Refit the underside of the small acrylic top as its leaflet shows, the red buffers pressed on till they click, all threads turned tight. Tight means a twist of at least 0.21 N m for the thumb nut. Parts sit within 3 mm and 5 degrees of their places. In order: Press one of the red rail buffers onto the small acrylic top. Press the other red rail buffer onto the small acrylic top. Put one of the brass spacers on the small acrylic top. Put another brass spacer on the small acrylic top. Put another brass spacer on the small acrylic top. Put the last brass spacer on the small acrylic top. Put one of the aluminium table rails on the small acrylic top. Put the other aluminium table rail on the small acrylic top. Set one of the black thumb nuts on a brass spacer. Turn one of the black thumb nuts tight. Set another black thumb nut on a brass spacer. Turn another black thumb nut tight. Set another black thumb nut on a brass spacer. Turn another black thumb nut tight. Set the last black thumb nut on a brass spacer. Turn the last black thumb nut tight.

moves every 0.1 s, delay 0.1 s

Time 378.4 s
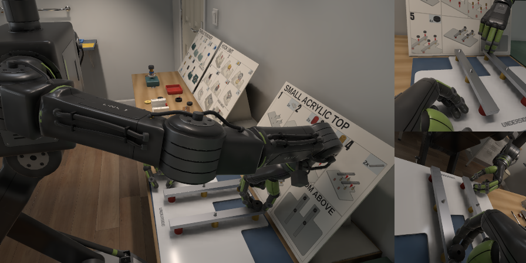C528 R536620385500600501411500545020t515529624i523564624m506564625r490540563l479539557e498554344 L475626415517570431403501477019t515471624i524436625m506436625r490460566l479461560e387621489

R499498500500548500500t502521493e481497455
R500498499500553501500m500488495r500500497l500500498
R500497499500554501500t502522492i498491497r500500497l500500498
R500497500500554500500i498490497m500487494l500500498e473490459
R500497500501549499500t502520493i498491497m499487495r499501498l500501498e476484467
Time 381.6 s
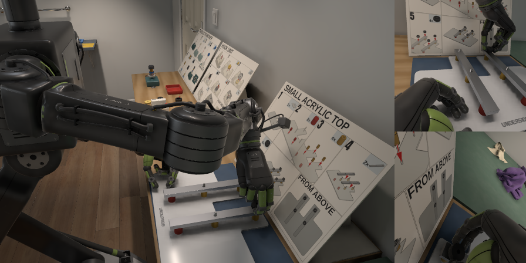C528 R536620385500600500519500402021t515529624i524565625m506565626r490543556l478542551e499552346 L475626415517570431403501477020t515471624i524436625m506436625r490460566l479461560e387620489

Rm500504500
R499499500t500497500 Lm500495503
Ri500501500
Rt500498500m500501500r500499502l500499501
R500499500500491500500r500498506l501498505
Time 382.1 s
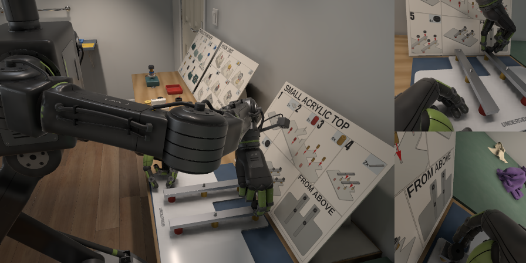C528 R536620385500600500519500402029t515525624i524569625m506569626r490543556l478542551e498552346 L475626415517570431403501477020t515471624i524436625m506436625r490460566l479461560e387620489

R501498500500471499500i500501500r500498504l500498504e496489484
R501498500500454499500r500499507l501498506 Lm499495502
R499498500500447499500r500499505
R499498500500446499500l501499504e483487462
R499498500500446499500r500500502
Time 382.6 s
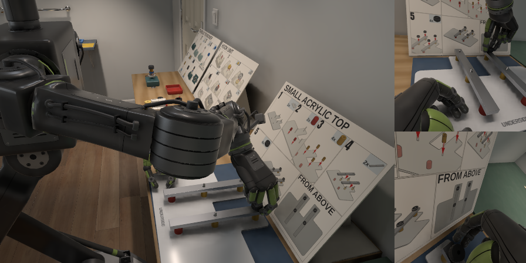C528 R536620385499600500571500429031t515524624i524570625m506570626r490541564l479539557e495547335 L475626415517570431403501477020t515471624i524436625m506436625r490460566l479461560e387620489

R499498500500447499500r500500501l500500501
R500499500500447499500e474493462
R500499499500449499500
R500499500500455499500e482488481
R500499500500461499500
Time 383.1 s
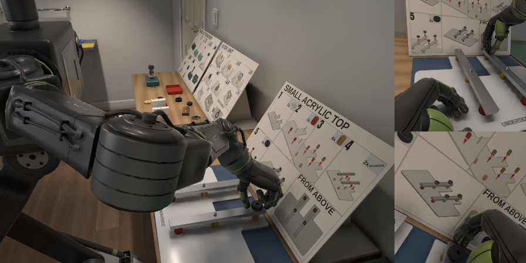C528 R535620385499600499598501521031t515524624i524570625m506570626r490540566l479539559e483542316 L475626415517570431403501477020t515471624i524436625m506435625r490460566l479461560e387620489

R501498500501466500500e495485496
R501498500501472500500
R501498501500477499500
R501500500500478499500
R501499500500478500500e499512497
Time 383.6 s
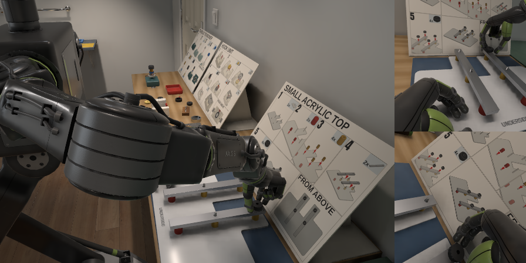C528 R535620385500600499568500573031t515524624i524570625m506570626r490540566l479539559e481535314 L475626415517570431403501477020t515471624i524436625m506435625r490460566l479461560e387621489

R500499500500476500500
R499500499500473500500e499527498 Le499499501
R499500501500470499500e501531502
R499499500500468499500e505528507
R500499500500460500500e513526518 Lm499496502
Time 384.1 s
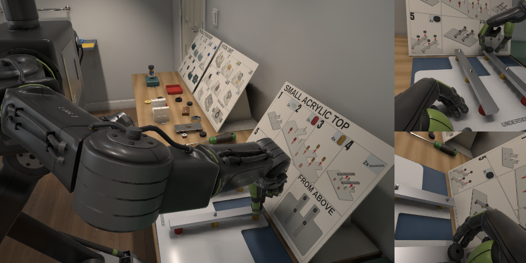C528 R535620385500600500527500596031t515524624i524570625m506570626r490540566l479539559e481546313 L475626415517570431403501477020t515471624i524436625m506435625r490460566l479461560e387620489

R500500501500451500500
R500500502500447499500
R500500502500446499500
R500501501499446499500e526500550 Lm500496502
R500500501499449499500
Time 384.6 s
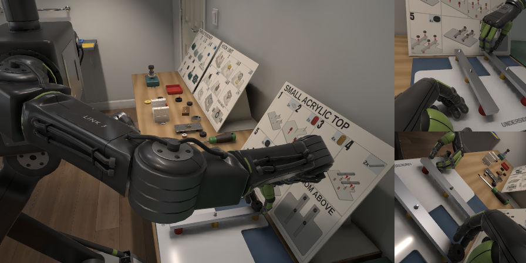C528 R536620384500600501442499582031t515524624i524570625m506570626r490540566l479539559e491556330 L475626415517570431403501477020t515471624i524436625m506436625r490460566l479461560e387620489

R500498501498469499500e515494532
R500499501498489500500
hold
hold
Rt500504500i500496500m500494499
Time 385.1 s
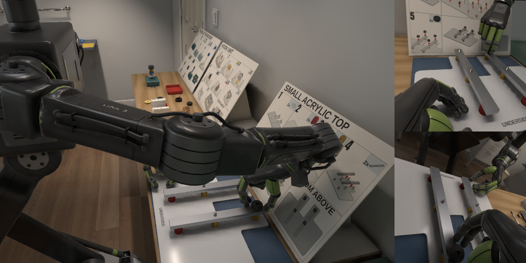C528 R536620385499600501411499545031t515524624i524570625m506570626r490540566l479539559e497555344 L475626415517570431403501477020t515471624i524436625m507436625r490460566l479461560e387621489

hold
Rm500495500 Lm499496503
R499499500t500504500i500496500m500501500
Rt500501500i500501500m501500500
Rt501514496i499495499m500493497r500500499l500501499
Rt503527490i498488496m500486494r500500497l501500497 Lm499495502
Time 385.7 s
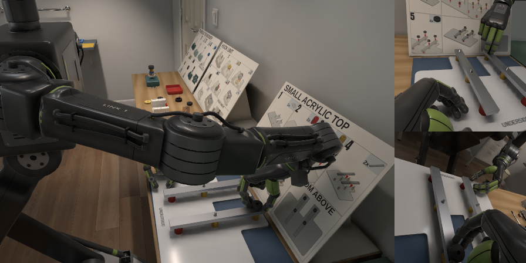C528 R536620385500600500411500545024t515527624i524566625m506566625r490540566l479539559e497554344 L475626415517570431403501477019t515471624i524436625m506436626r490460566l479461560e387621489

Rt504533486i498485495m499484493l501501497
R499498501500503500500t503531487r500500497
R499498501500522500500t502527490i498488496m499485494r500500497l501501498
R499498500500543500500t501521493i498491498m499487496l500500498
R500497500500552500500t501520494i498492498m499488496r500500497l500500498e475497450
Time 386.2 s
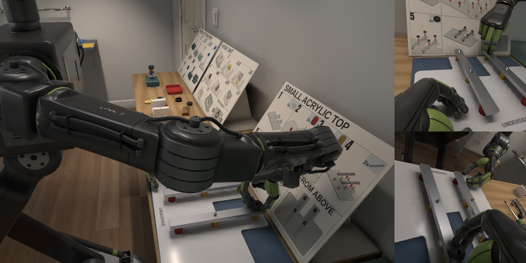C528 R536621384500600500424500565019t516530624i524563624m506565625r490540561l479540555e496555340 L475626415517570431403501477019t515471624i524436625m506436625r490460566l479461560e387621489

R500497500500553500500t501519494l500500498
R501498500500554500500r500501497l500501498e471491456 Lm500495502
R501497500501552499500l500501498
R501497500501544499500r500501498l500501498e482479475
R501497500501535500500t500518494m500489495r500501498e489474485
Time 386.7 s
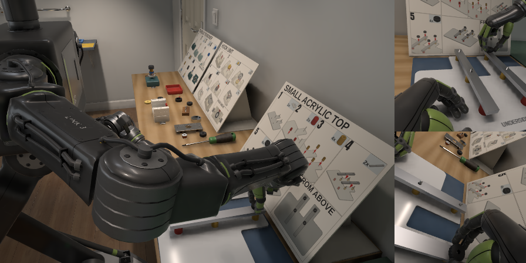C528 R535621385500600500510500599020t516530624i524564625m505565625r490541558l478541552e483552316 L475626415517570431403501477020t515471624i524436625m506435625r490460566l479461560e387620489

R502497500500531500500t500517495i498492498l500501499e495473493 Le501499500
R502498500500528499500t500516495m501490496r500501499
R501497500500525499500r499501499e499477500
R501497499500523500500
R501498500499523500500t500516495i499492497
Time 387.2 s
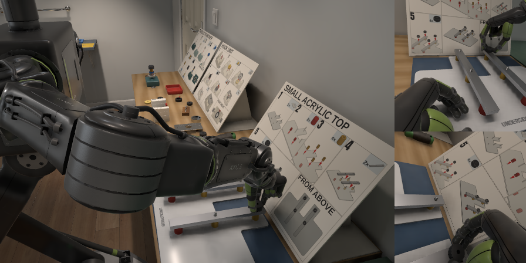C528 R535621385500600500560500580021t516529624i524565625m507565625r490542556l478542551e480539313 L475626415517570431403501477020t515471624i524436625m507435625r490460566l479461560e387620490

R500498500499523500500
R500498500500527500500t499515495r500501500
R501498499500534500500t500516495m499490496
R501498499500538500500t500518495m499489496e508508508
R501498500500543500500t500519494i498491497m499489495
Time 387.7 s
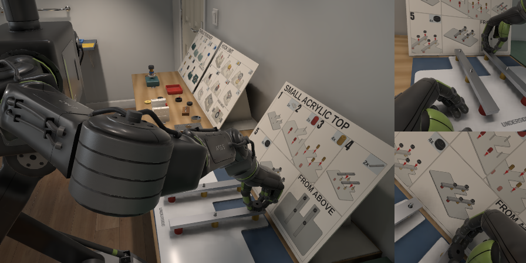C528 R535621385500600500592500539021t516529624i524565625m507565625r490543556l478542551e481540313 L475626415517570431403501477020t515471624i524436625m507435625r490460566l479461560e387620490

R501498500500550500500i498490497m499489495 Lm499496502
R500499500500553501500e526506535
R500499500500554501500i499491498m500490496
R500499500500554501500
R500499500499553501500e519509539
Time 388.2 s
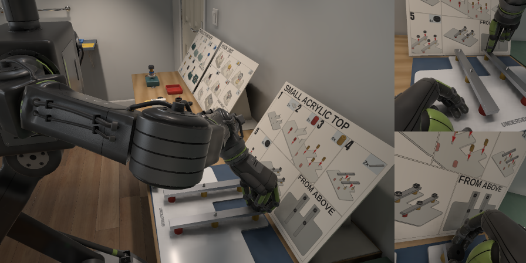C528 R536620385500600501585500447020t515529624i524564625m506564625r490543556l478542551e492544328 L475626415517570431403501477020t515471624i524436625m506435625r490460566l479461560e387620489

R499499500499553501500
R499500500500552502500t501518494i498494498m499491497e512512535
R498500500500535502500t501517495
R498499500499514501500t501516495m499492497
hold
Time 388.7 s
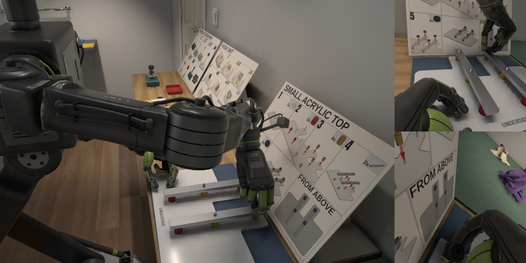C528 R536620385499600500520500402020t515529624i523564625m506564625r490543556l478542551e499550346 L475626415517570431403501477019t515471624i524436625m506436625r490460566l479461560e387620489

R498499500500500500500 Lm499495502
Rt500517495i499493498m500491497
Rt500515496i499494498m500492497
Rt500506499i500497500m500497499
Rt500499500i500501500m500501500
Rt500497500i500503500m500503500
Rt500496500i500505500m500505500
hold
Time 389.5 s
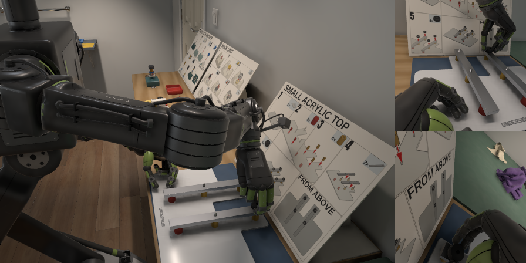C528 R536620385499600500519500402025t515526624i524567625m506566625r490543556l478542551e499550346 L475626415517570431403501477020t515471624i524436625m506436625r490460566l479461560e387620490

Ri500502500m500503500r500499501l500500501
Rr500498503l501498503
R500499500500498500500t500499500r500499503l500499503 Lm500496502
R500499500500482499500i500501500r500498506l501498505
R500498500500461499500r500500504l500499503e493489476
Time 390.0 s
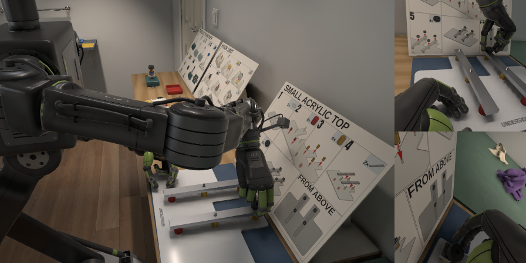C528 R536620385499600500524500403031t515524624i524569625m506570625r490542559l478540554e499550346 L475626415517570431403501477020t515471624i524436625m506435625r490460566l479461560e387620490

R500498500500450499500m501500500r500500504
R500498500500447499500r500500502l500500502e485486463
R499498500500446499500r500500502
R499498500500446499500r500500502
R499498500500447499500r500500502l501500502e474492462
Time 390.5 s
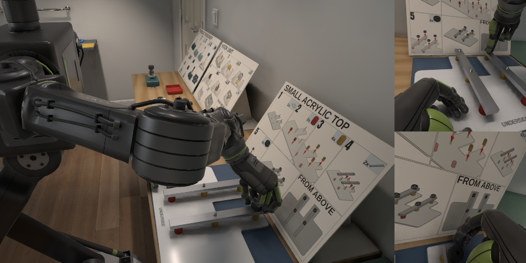C528 R536620385499600499593500464032t515523624i524570625m507570625r490541564l478539558e492544329 L475626415517570431403501477020t515471624i524436625m507435625r490460566l479461560e387621490

R500498500500447499500
R500499500500452499500r500499501e479491475
R500499500500459500500e487486486
R500499501501463500500 Lm499496502
R501499500501469500500 Lm499496503
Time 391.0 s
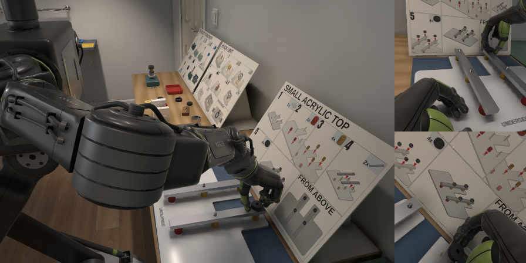C528 R535620385500600498587501550032t515523624i524570625m507570625r490540566l479539559e481539314 L475626415517570431403501477020t515471624i524436625m507435625r490460566l479461560e387620490

R502498500501476499500e501487503
R502498500500479499500
R501499500500480500500e501502501 Lm499496502
R501499501500479500500e498518495
R500500500500476500500e497527494 Le499499499
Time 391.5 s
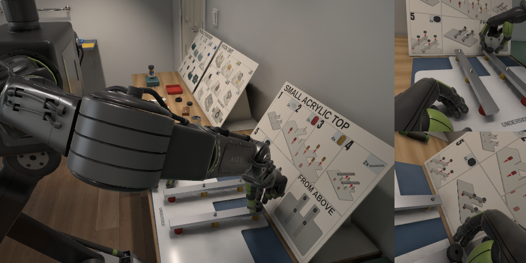C528 R535620385500600500557500582032t515523624i524570625m507570625r490540566l479539559e481534314 L475626415517570431403501477020t515471624i524436625m506436626r490460566l479461560e387620490

R500499499500472499500e499528498 Le500501499
R499499500500469499500e502529503
R499498501500466499500
R499500501500458500500
R500500501500451500500
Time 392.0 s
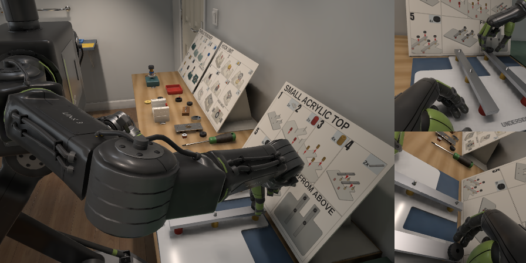C528 R535620384500600500502500600032t515523624i524570625m507570625r490540566l479539559e482548315 L475626415517570431403502477020t515471624i524436625m506435625r490460566l479461560e387620489

R500501501500448499500
R500501501499447499500 Lm500496502
R500500501499446499500e525502551
R500500501499453499500e520496546
R500499501499473499500
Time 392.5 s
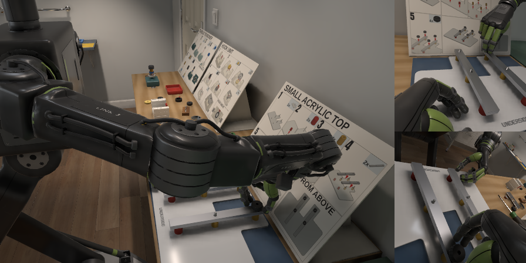C528 R536620384500600502418499558032t515523624i524570625m507570625r490540566l479539559e495554337 L475626415517570431403501477020t515471624i524436625m506436625r490460566l479461560e387620489

hold
R500499499498499500500
hold
hold
Rt500505500i500495500m500495500
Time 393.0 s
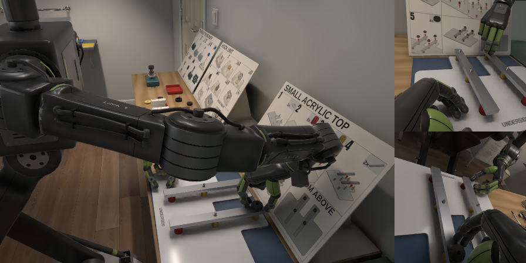C528 R536620384500600500411499545032t515523624i524570625m507570625r490540566l479539559e498553344 L475626415517570431403501477020t515471624i524436625m507436625r490460566l479461560e387620489

hold
Rt500505500i500495500m500495500
Rt500501500i500499500m500498500
Rt501516496i499493498m499492497r500500498l500500499
R499499500t503528489i498487495m499486493r500500497l500500497
R499499500500507500500t503531488i498485495m499485493l501500497
